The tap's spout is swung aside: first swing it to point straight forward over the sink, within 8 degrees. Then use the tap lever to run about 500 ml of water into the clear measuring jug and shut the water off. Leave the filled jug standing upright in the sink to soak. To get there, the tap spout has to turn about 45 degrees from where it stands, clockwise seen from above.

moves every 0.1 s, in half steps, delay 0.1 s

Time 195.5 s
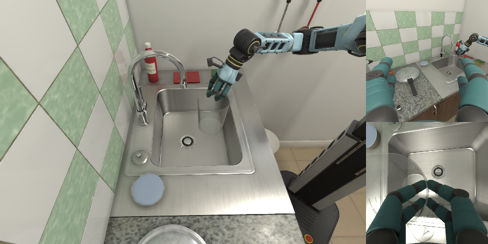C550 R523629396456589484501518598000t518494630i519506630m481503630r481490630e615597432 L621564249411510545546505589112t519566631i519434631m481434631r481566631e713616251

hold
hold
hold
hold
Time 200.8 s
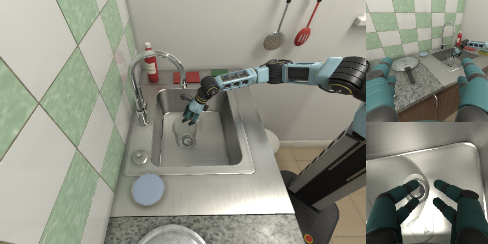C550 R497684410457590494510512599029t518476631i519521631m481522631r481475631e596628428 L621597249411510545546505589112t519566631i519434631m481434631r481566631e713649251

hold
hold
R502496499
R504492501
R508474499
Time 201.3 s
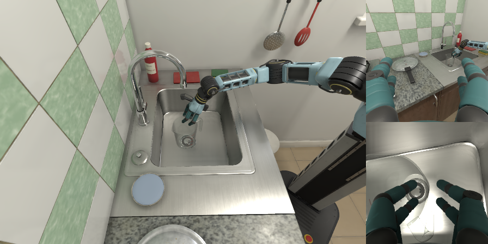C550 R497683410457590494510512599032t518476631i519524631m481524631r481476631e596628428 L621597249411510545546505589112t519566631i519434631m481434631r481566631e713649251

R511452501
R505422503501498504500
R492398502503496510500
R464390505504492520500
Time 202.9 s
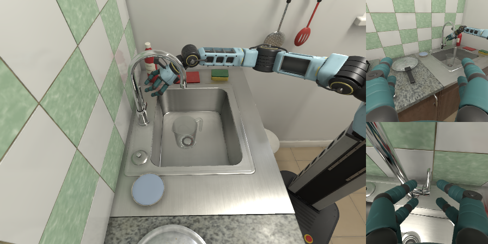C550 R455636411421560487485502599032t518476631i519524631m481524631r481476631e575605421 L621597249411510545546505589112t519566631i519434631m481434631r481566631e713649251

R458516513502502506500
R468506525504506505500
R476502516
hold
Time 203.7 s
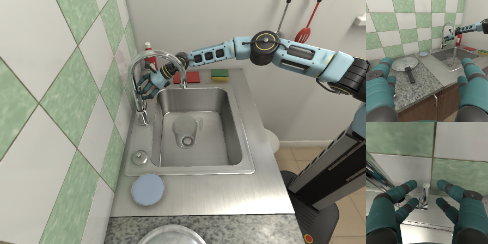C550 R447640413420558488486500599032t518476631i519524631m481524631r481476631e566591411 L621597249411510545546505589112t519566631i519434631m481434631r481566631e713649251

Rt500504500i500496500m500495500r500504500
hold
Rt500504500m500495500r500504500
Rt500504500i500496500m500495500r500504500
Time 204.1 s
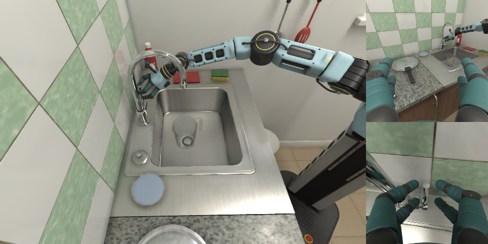C550 R447640413420558488486500599026t518479631i519522631m481521631r481479631e566591411 L621597249411510545546505589112t519566631i519434631m481434631r481566631e713649251

Rt500504500i500496500m500495500r500504500
Rt500504500m500495500r500504500
Rt500504500i500496500m500495500r500504500
Rt500504500i500496500m500495500r500504500
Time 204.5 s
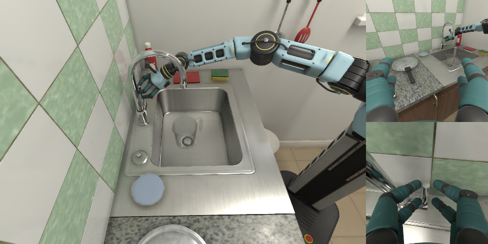C550 R447640413420558488486500599017t518484631i519517631m481515631r481484631e566591411 L621597249411510545546505589112t519566631i519434631m481434631r481566631e713649251

Rt500504500m500495500r500504500
Rt500504500i500496500m500495500r500504500
Rt500504500i500496500m500495500r500504500
Rt500504500m500495500r500504500
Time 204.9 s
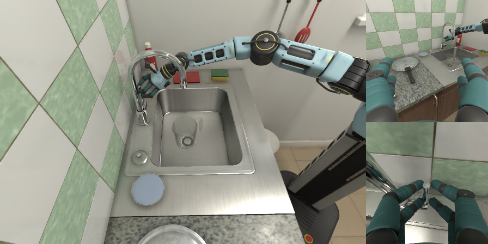C550 R447640413420558488486500599009t518489631i519514631m481510631r481488631e566591411 L621597249411510545546505589112t519566631i519434631m481434631r481566631e713649251

Rt500504500i500496500m500495500r500502500
Rt500499500i500496500r500499500
Rt500499500r500498500
Ri500496500
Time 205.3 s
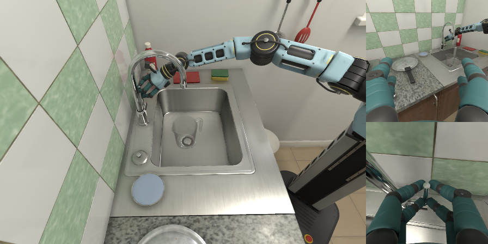C550 R447640413420558488486500599003t518490631i519509631m481505631r481489631e566591411 L621597249411510545546505589112t519566631i519434631m481434631r481566631e713649251

Ri500496500
hold
Rt500505498i500495498m500493497r500507498
Rt500509496i500489494m500486493r500514494
Rt500508497i500491495m500489494r500512495
R507496502t500508497i500490495m500489494r500512495e503510510
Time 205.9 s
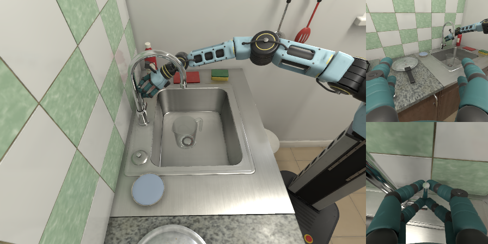C550 R447640413420558488486500599000t518492630i519505630m481502630r481490630e566591411 L621597249411510545546505589112t519566631i519434631m481434631r481566631e713649251

R516498510499502504500t500509497i500488494m500486493r500514494
R524500503500500513500t500510495i500485492m500484491r500516492
R532506494500498519500t500512494i500483490m500482489r500518490
R536506493500498525500t500514493i500482490m500480488r500521489e562606558
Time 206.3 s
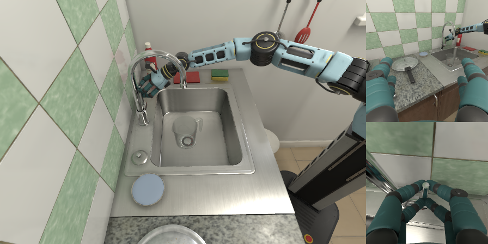C550 R448640413418556489486499599000t519492630i519504630m481502630r481491630e570596417 L621597248411510545546504589112t519566631i519434631m481434631r481566631e713649251

R536506495498500528500t500514493i500480488m500478486r500523488e563606545
R535504499499500530500t500511494i500483489e560590536
R534502500500500527500t500512494i500483489
R532502501499500523500m500477485r500523487
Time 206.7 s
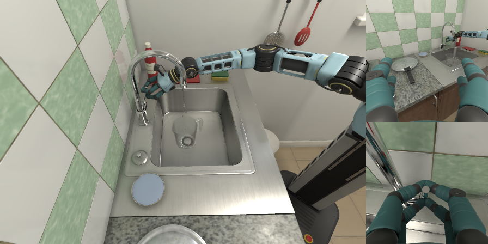C550 R453641413411544488486498599000t519496629i519501628m481502630r481491630e579611424 L621597249411510545546505589112t519566631i519434631m481434631r481566631e713649251

R525500500
hold
Ri500482488
R510498499
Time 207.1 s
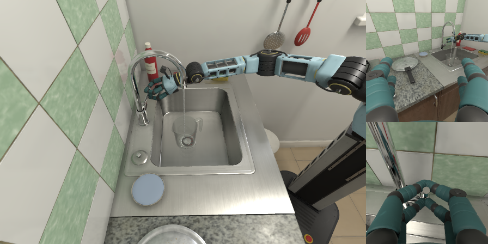C550 R455642413408537488486497599000t519496629i519502629m481502630r481491630e582615425 L621597249411510545546505589112t519566631i519434631m481434631r481566631e713649251

hold
Ri500481488
hold
hold
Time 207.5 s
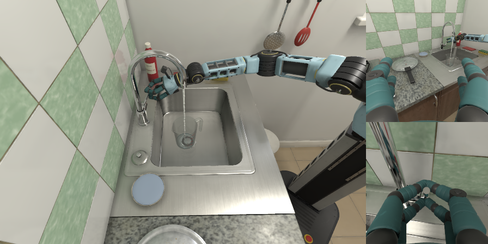C550 R455642412408537488486497599000t519497629i519502629m481502630r481491630e583615425 L621597249411510545546505589112t519566631i519434631m481434631r481566631e713649251

hold
hold
hold
hold
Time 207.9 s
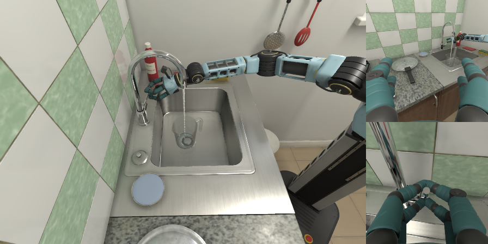C550 R455642412408537488486497599000t519497629i519502629m481502630r481491630e583615425 L621597249411510545546505589112t519566631i519434631m481434631r481566631e713649251

hold
hold
hold
hold
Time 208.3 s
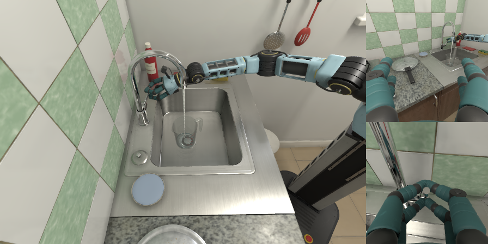C550 R455642412408537488486497599000t519497629i519502629m481502630r481491630e583615425 L621597249411510545546505589112t519566631i519434631m481434631r481566631e713649251

hold
hold
hold
hold
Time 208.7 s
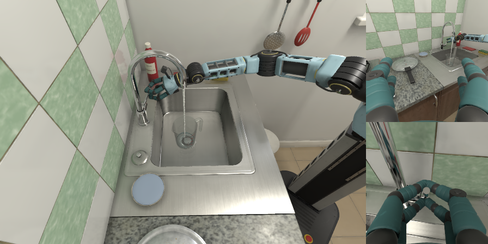C550 R455642412408537488486497599000t519497629i519502629m481502630r481491630e583615425 L621597249411510545546505589112t519566631i519434631m481434631r481566631e713649251

hold
hold
hold
hold
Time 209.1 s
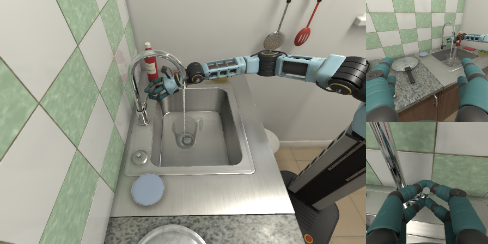C550 R455642412408537488486497599000t519497629i519502629m481502630r481491630e583615425 L621597249411510545546505589112t519566631i519434631m481434631r481566631e713649251

hold
hold
hold
hold
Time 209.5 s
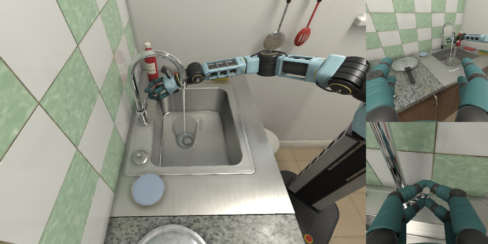C550 R455642412408537488486497599000t519497629i519502629m481502630r481491630e583615425 L621597249411510545546505589112t519566631i519434631m481434631r481566631e713649251

hold
hold
hold
hold
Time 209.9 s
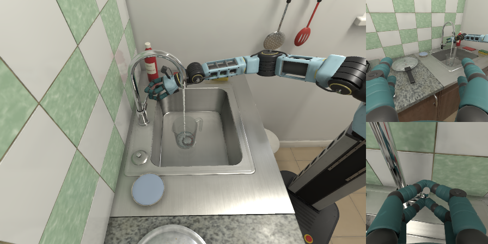C550 R455642412408537488486497599000t519497629i519502629m481502630r481491630e583615425 L621597249411510545546505589112t519566631i519434631m481434631r481566631e713649251

hold
hold
hold
hold
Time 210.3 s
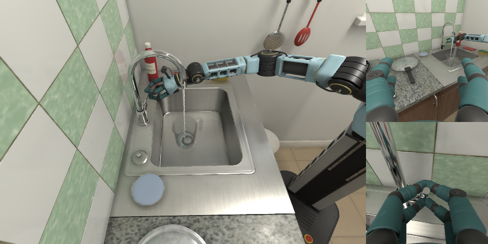C550 R455642412408537488486497599000t519497629i519502629m481502630r481491630e583615425 L621597249411510545546505589112t519566631i519434631m481434631r481566631e713649251

hold
hold
hold
hold
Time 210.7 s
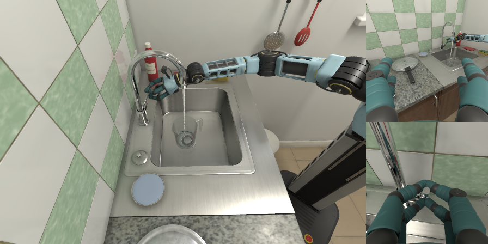C550 R455642412408537488486497599000t519497629i519502629m481502630r481491630e583615425 L621597249411510545546505589112t519566631i519434631m481434631r481566631e713649251

hold
hold
hold
hold
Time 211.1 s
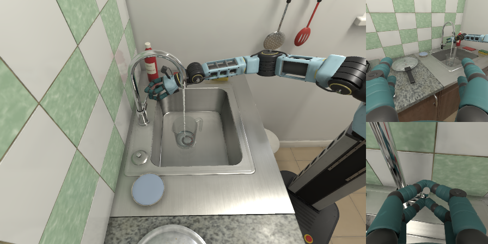C550 R455642412408537488486497599000t519497629i519502629m481502630r481491630e583615425 L621597249411510545546505589112t519566631i519434631m481434631r481566631e713649251

hold
hold
hold
hold
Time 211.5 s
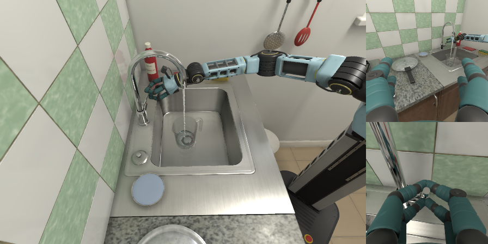C550 R455642412408537488486497599000t519497629i519502629m481502630r481491630e583615425 L621597249411510545546505589112t519566631i519434631m481434631r481566631e713649251

hold
hold
hold
hold
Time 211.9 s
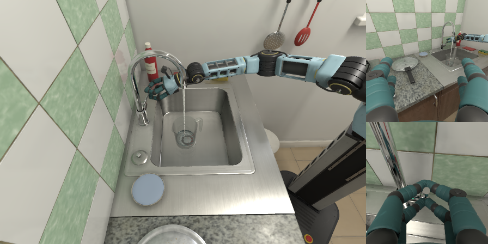C550 R455642412408537488486497599000t519497629i519502629m481502630r481491630e583615425 L621597249411510545546505589112t519566631i519434631m481434631r481566631e713649251

hold
hold
hold
hold
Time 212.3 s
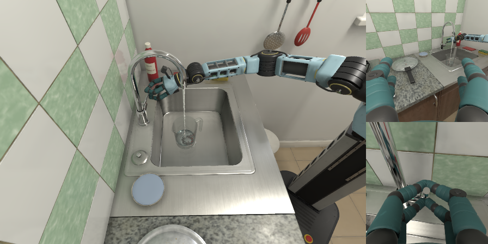C550 R455642412408537488486497599000t519497629i519502629m481502630r481491630e583615425 L621597249411510545546505589112t519566631i519434631m481434631r481566631e713649251

hold
hold
hold
hold
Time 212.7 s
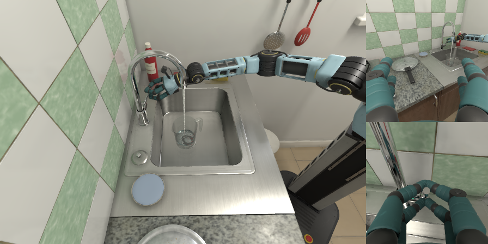C550 R455642412408537488486497599000t519497629i519502629m481502630r481491630e583615425 L621597249411510545546505589112t519566631i519434631m481434631r481566631e713649251

hold
hold
hold
hold
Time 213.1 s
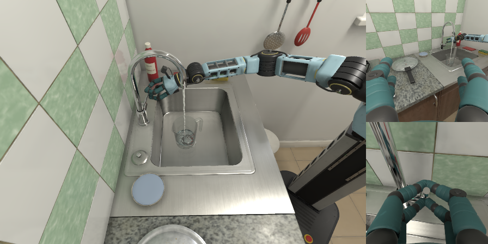C550 R455642412408537488486497599000t519497629i519502629m481502630r481491630e583615425 L621597249411510545546505589112t519566631i519434631m481434631r481566631e713649251

hold
hold
hold
hold
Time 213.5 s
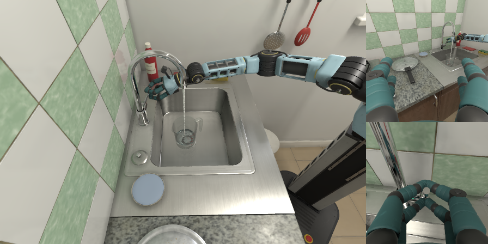C550 R455642412408537488486497599000t519497629i519502629m481502630r481491630e583615425 L621597249411510545546505589112t519566631i519434631m481434631r481566631e713649251

hold
hold
hold
hold
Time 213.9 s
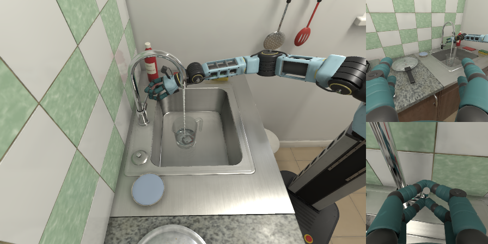C550 R455642412408537488486497599000t519497629i519502629m481502630r481491630e583615425 L621597249411510545546505589112t519566631i519434631m481434631r481566631e713649251

hold
hold
hold
hold
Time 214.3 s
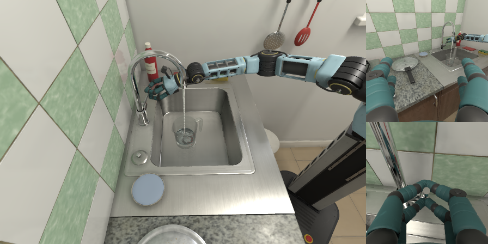C550 R455642412408537488486497599000t519497629i519502629m481502630r481491630e583615425 L621597249411510545546505589112t519566631i519434631m481434631r481566631e713649251

hold
hold
hold
hold
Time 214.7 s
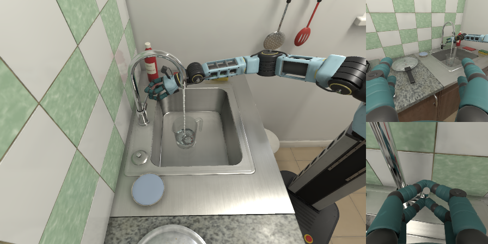C550 R455642412408537488486497599000t519497629i519502629m481502630r481491630e583615425 L621597249411510545546505589112t519566631i519434631m481434631r481566631e713649251

hold
hold
hold
hold
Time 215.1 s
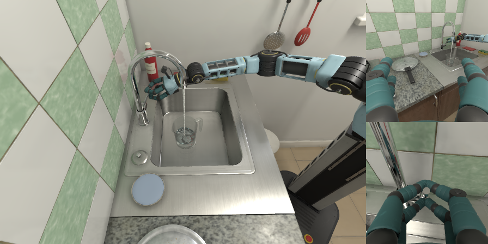C550 R455642412408537488486497599000t519497629i519502629m481502630r481491630e583615425 L621597249411510545546505589112t519566631i519434631m481434631r481566631e713649251

hold
hold
R504496501
R500484500
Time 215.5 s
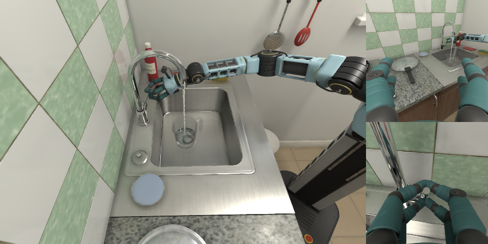C550 R455642412408537488486497599000t519497629i519502629m481502630r481491630e583615425 L621597249411510545546505589112t519566631i519434631m481434631r481566631e713649251

R494470500499500498500
R485458498498500494500t499510494i500484490m500480488r500520489
R474452498499500490500t499513493i500482489m500478486r500522488
R467454496498500488500i500480488m500477486r500524487
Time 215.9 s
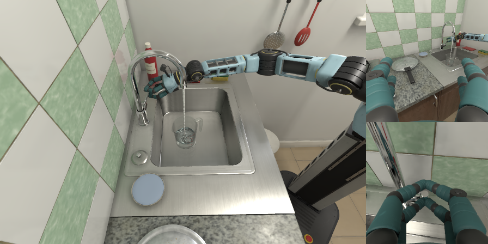C550 R455639413409539488486498599000t519494630i519503629m481502630r481491630e581613425 L621597249411510545546505589112t519566631i519434631m481434631r481566631e713649251

R469462495499500490500m500476485
R480470496498500494500
Rt500513493
R510496499501500502500
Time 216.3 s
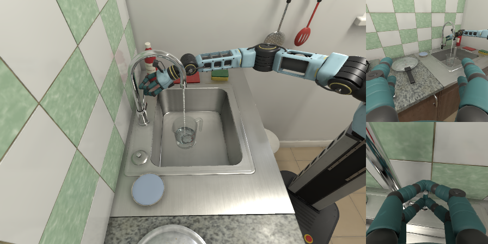C550 R450636413412546488486499599000t519495630i519501629m481502630r481491630e576605422 L621597249411510545546505589112t519566631i519434631m481434631r481566631e713649251

hold
Ri500481487
R508496498
R506496498499500504500
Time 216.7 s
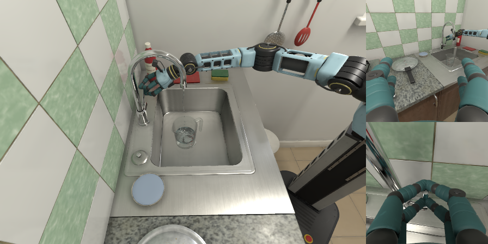C550 R451636413412547488486499599000t520496629i519502629m481502631r481492630e576606422 L621597249411510545546505589112t519566631i519434631m481434631r481566631e713649251

hold
hold
hold
R494484495
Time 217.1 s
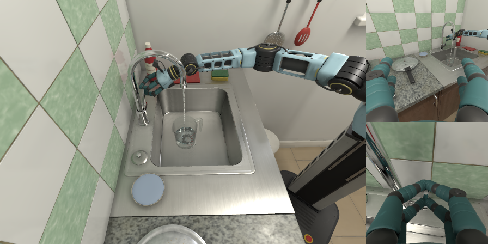C550 R451636413412546488486499599000t519496629i519502629m481502631r481492630e576606422 L621597249411510545546505589112t519566631i519434631m481434631r481566631e713649251

R485474492497498503500
R477476486496498499500
R474474491497500497500
R478474496499500496500
